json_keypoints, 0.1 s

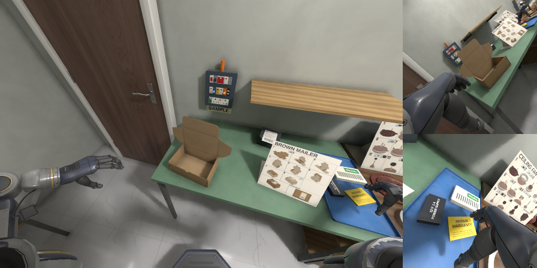R 343 -740 70, 1 0 -100, 89 -46 1, 96, tips 15 -11 123, 21 105 125, 4 105 125, -13 106 121, -28 104 103. L 381 351 200, 28 -32 -91, -58 69 -42, 85, tips 15 3 124, 21 -96 126, 4 -96 126, -12 -98 122, -27 -95 107. Base. Head 0 43. Camera 113 -1 668, 73 0 -68, 0 -100 0
{"right": {"points": [342.5, -739.8, 189.9, 292.0, -713.4, 69.4, 394.9, -767.0, 70.4], "thumb": [14.9, -11.0, 123.3], "index": [21.5, 104.5, 124.7], "middle": [4.3, 105.0, 125.0], "ring": [-12.6, 105.8, 121.4], "little": [-28.4, 103.5, 102.6]}, "left": {"points": [347.6, 389.1, 308.3, 350.7, 387.4, 177.4, 411.9, 314.9, 221.6], "thumb": [14.9, 3.3, 124.3], "index": [20.7, -96.4, 125.7], "middle": [3.5, -96.3, 125.6], "ring": [-12.2, -97.6, 122.1], "little": [-27.2, -94.6, 107.1]}, "base": [0.0, 0.0, 0.000], "head": [-0.001, 0.749]}

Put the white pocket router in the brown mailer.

{"right": {"points": [342.4, -740.5, 189.1, 291.9, -714.1, 68.6, 394.7, -767.8, 69.7], "thumb": [14.9, -11.2, 123.6], "middle": [4.3, 105.1, 125.0], "ring": [-12.5, 105.9, 121.3], "little": [-28.5, 103.6, 102.6]}, "left": {"points": [347.8, 388.3, 308.5, 350.7, 386.6, 177.7, 412.0, 314.0, 221.8], "thumb": [15.0, 3.2, 124.3], "index": [20.6, -96.5, 125.6], "middle": [3.6, -96.5, 125.6], "ring": [-12.2, -97.8, 122.1], "little": [-27.8, -97.3, 105.8]}, "base": [-8.6, -50.9, 0.088]}
